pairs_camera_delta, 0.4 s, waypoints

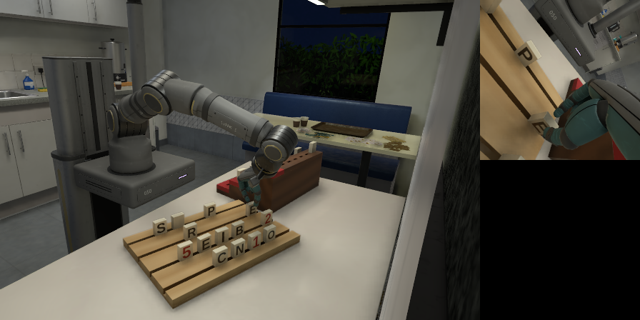R 30 107 811, 12 89 45, -64 -27 72, 10, tips 12 23 104, 13 56 105, 5 36 62. Base. Camera 1274, 4 -95 -32

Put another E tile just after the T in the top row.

position x=+0 y=+8 z=+3 rotation rx=-0.1 ry=-0.1 rz=+0.0 grip=-7 thumb thumb_x=+0 thumb_y=+5 thumb_z=+0 index index_x=+0 index_y=-5 index_z=+0 middle middle_x=+0 middle_y=+0 middle_z=+0 | base forward=+0 left=+0 turn_left=+0.0
